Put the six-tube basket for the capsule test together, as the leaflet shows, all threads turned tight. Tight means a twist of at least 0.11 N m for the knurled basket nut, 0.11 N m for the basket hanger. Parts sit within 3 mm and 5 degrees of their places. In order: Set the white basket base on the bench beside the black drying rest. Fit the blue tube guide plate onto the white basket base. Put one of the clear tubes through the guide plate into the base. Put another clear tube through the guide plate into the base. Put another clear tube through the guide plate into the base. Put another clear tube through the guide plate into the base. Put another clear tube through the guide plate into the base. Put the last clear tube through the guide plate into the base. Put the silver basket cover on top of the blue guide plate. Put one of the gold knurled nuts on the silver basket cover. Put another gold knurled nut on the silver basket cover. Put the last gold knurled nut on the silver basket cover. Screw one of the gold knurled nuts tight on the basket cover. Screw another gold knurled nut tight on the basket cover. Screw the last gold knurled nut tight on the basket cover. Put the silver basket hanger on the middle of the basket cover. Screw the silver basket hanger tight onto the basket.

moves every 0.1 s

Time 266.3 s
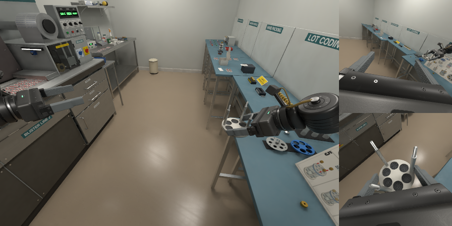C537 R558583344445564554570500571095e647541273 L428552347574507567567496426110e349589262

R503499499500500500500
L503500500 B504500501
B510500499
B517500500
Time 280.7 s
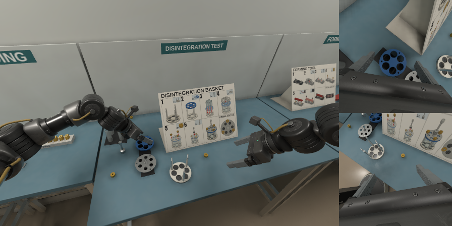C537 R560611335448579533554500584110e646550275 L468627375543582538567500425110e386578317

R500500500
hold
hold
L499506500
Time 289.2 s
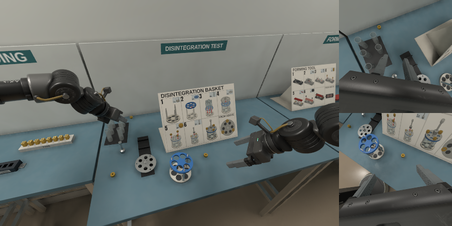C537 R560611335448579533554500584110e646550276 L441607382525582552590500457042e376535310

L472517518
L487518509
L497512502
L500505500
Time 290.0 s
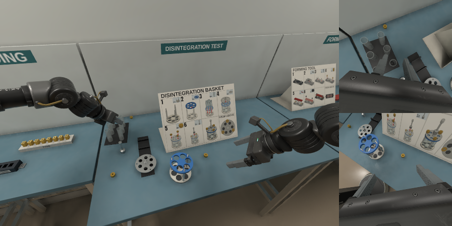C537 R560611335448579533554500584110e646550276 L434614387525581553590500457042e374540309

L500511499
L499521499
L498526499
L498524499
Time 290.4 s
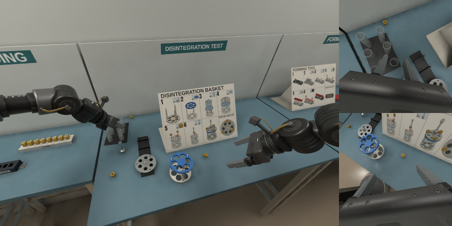C537 R560611335448579533554500584110e646550276 L434622386525581552590500457042e373544310

L500516500
hold
L501502499
L500500499
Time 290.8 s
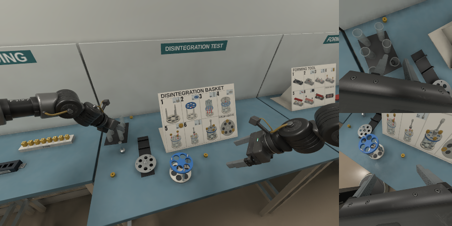C537 R560611335448579533554500584110e646550276 L434625386525581553590500457042e373547310

L499500500500500500460
L499500500500500500460
L500500500500500500460
hold
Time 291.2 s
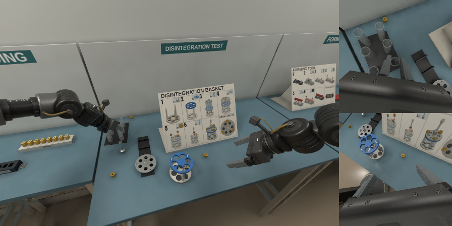C537 R560611335448579533554500584110e646550276 L434625386525581553590500457024e373547310

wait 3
L500501500
hold
hold
L500493500
L500482500
L501464500e500477496
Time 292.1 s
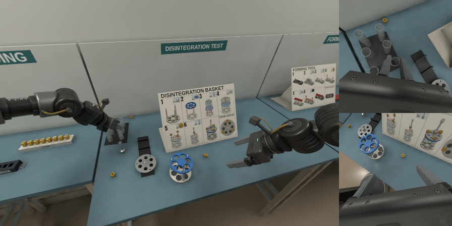C537 R560611335448579533554500584110e646550275 L434624386525581553590500457024e373545310

L503451498
L513445492499501501500
L523450486498501501500
L536465479497501501500
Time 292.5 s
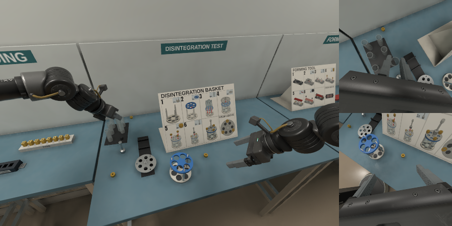C537 R560611335448579533554500584110e646550276 L438603384525582552590500456024e375534309

L545480474497502501500
L550492470497502502500e530480515
L552497469497502502500e535481517
L553500468496502502500e539482518
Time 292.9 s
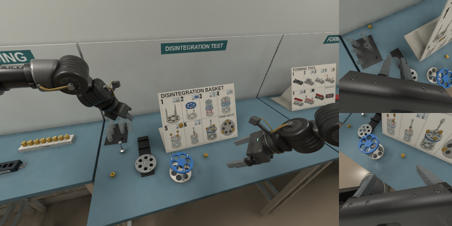C537 R560611335448579533554500584110e646550276 L454598374524584549589500455024e386526314

L553500468496503501500e541485517
L552501468497503501500
L552501468497503501500
L551500468497502502500
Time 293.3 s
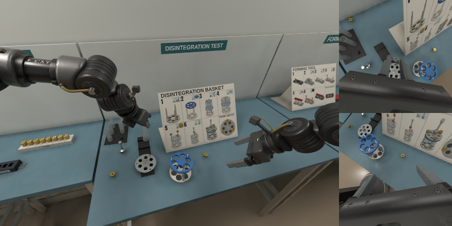C537 R560611335448579533554500584110e646549276 L477598360524587544587500451024e402520320

L552500469496502502500
L552500468497502502500e556486508
L553500468497503501500e558487504
L551500468497503501500
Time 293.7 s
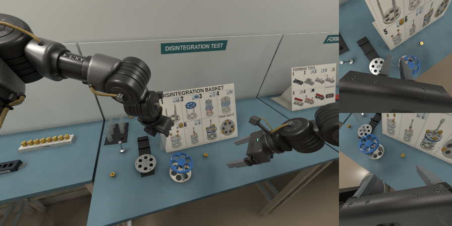C537 R560611335448579533554500584110e645550276 L497598348523589539586500449024e424515323

L551501469496502501500
L549504470497502501500
L545508473497502501500
L530514481
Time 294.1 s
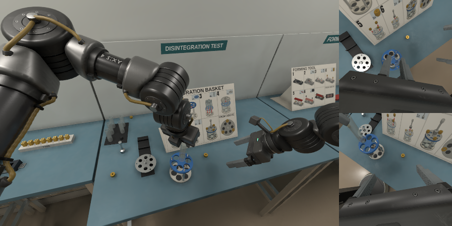C537 R560611335448579533554500584110e646550276 L516600336523591535584499446024e445514323

L514517492
L502514498
hold
R499500500
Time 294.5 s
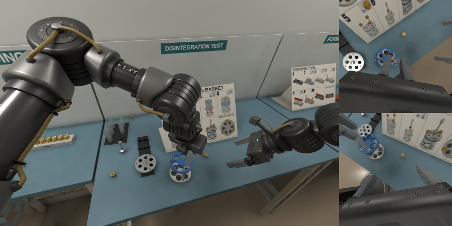C537 R560611335448579533554500584110e646550275 L520605334523591534584499446024e450517324

hold
hold
L500499500500500501500
L499500501
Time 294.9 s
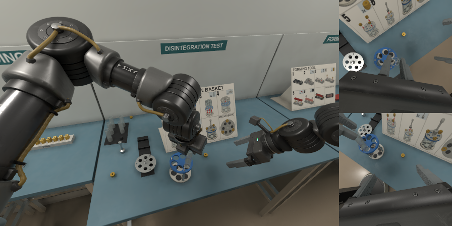C537 R560611335448579533554500584110e645550276 L519604334523591534584499446024e450517324

L499502500
L499505500
L500505500
L500503502
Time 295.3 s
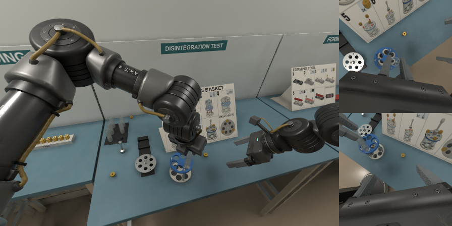C537 R560611335448579533554500584110e646550276 L519606334522591534584500446024e450518324

L500502502
L500502501
L500503499
L500504498
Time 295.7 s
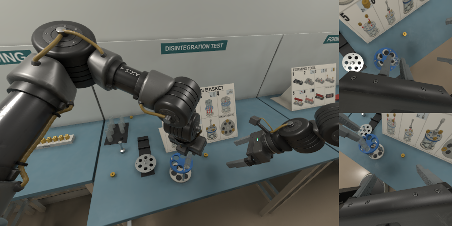C537 R560611335448579533554500584110e646550276 L519607335522591534584500446024e451519325

hold
L499502499
hold
hold
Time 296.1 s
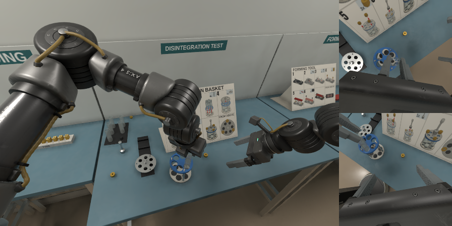C537 R560611335448579533554500584110e646550276 L519608334522591534584500446024e451519325

hold
hold
L499501497504500497500
L497504495507500495500
L495510493510500494500
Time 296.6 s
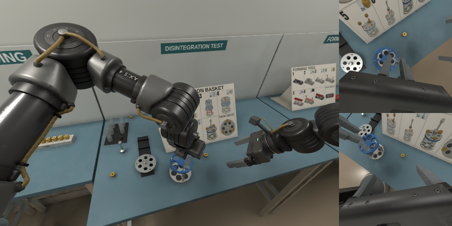C537 R560611335448579533554500584110e646550275 L519608333525589538584500446024e450520325

L495515493510500494500e508508502
L497520495508501495500e511512502
L498522497506501497500e510516504
L499522498e509518504
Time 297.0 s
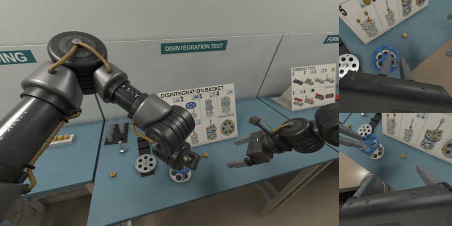C537 R560611335448579533554500584110e646550276 L517614332531583547584500446024e453524326

L499518499
L499513500
L499508500
L500504500
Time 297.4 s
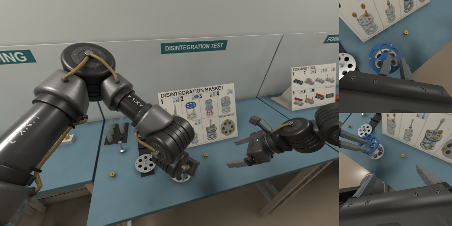C537 R560611335448579533554500584110e646549276 L517621331531582548584501445024e455529327

hold
hold
hold
L500501500
L501502500
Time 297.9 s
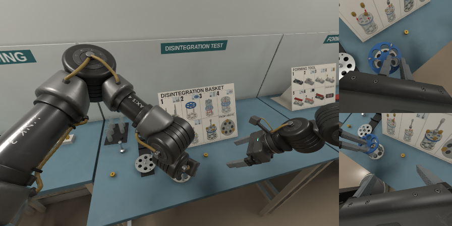C537 R560611335448579533554500584110e646550276 L517621331531582548584501445024e455529327

L501504500
L500503500500500500510
L500502500500500500508
hold
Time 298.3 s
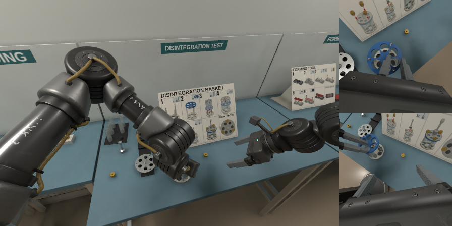C537 R560611335448579533554500584110e646549276 L517623331531582548584501445032e455531328

hold
hold
hold
L499492500
L495484503500499500510
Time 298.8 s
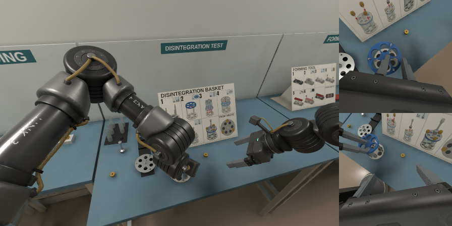C537 R560611335448579533554500584110e646550275 L517621331531582548584500445032e455530327

L482482514
L467487526500498500500
L456493535
L451497538500498500500e432505504
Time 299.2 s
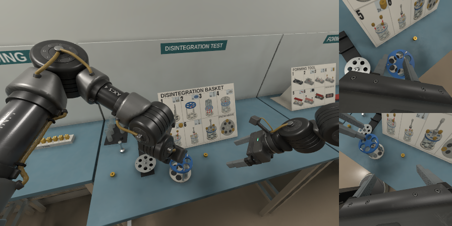C537 R560611335448579533554500584110e646550276 L505616342530582549585501447042e440527329

L451498539500498500500e433506499
L453498537500498500500
L454498537500498500500
L452498538500498500500
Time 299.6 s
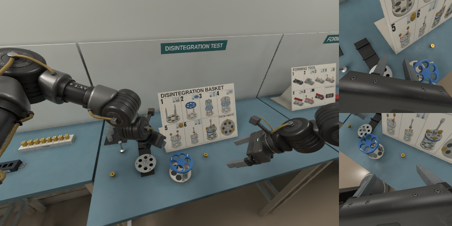C537 R560611335448579533554500584110e645550276 L486616357528582550586501449042e414531328

L452498538500498499500
L451497538501498499500e452508484
L452497538501498500500
L453497537501498500500
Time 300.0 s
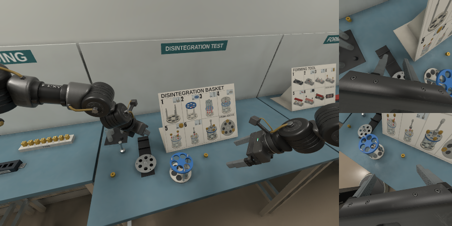C537 R560611335448579533554500584110e646550276 L468615372528582551588500452042e395535322

L454498537500498500500
L453498538500497500500
L452498538
L453498537500498500500e484503490
